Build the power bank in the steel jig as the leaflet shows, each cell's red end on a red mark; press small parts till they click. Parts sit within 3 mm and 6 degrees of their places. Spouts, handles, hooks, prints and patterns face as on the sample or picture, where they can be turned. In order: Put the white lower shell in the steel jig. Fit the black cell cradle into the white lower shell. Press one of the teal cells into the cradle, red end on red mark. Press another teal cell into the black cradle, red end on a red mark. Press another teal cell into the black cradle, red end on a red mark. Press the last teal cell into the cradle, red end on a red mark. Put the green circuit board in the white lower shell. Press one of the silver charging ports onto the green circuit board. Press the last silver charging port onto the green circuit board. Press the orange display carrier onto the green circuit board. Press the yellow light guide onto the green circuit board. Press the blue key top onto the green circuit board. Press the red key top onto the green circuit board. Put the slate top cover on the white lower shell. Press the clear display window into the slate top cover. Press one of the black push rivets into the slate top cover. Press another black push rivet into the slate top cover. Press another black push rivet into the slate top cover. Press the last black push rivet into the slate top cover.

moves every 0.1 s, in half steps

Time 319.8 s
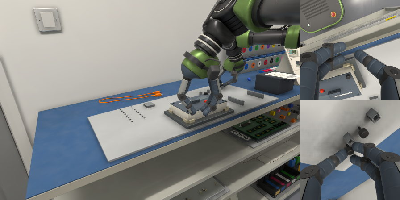C520 R584567472477588542406469514004t500488646i512512647m488506646e642502392 L526549362500600500400500498014t500516645i512485647m488485646e569486280

Rt500511496i500491497m500497498
Ri500490496m500496498
hold
Rt500507497i500489496
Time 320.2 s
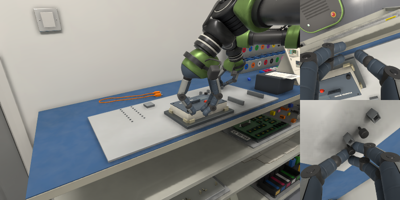C520 R584567472477588542406469514000t500491645i512512648m488503644e642502392 L526549362500600500400500498014t500516645i512485647m488485646e569486280

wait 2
R501484498
R501470496500498497500
R494450481496486495500
R484438460494470491500
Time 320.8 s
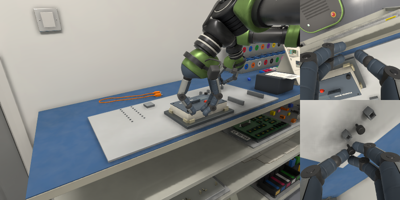C520 R584563471478588541405470512000t500491645i512512648m488503644e642503391 L526549362500600500400500498014t500516645i512485647m488485646e569486280

R473434430490450486500
R466440405487432484500
R458456390484418484500
R456474381485410487500
